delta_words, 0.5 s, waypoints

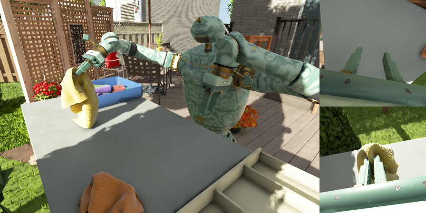R -357 181 801, -62 56 -54, -66 0 75, 8. L 166 255 581, -22 98 0, -70 -16 -69, 45. Base. Camera 1232, 0 39 92, 100 -1 0

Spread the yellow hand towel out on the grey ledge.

R right 73 up 75 near 20 tipnear 4 ccw 13 tipleft 4 close 3 L right 0 B500500500
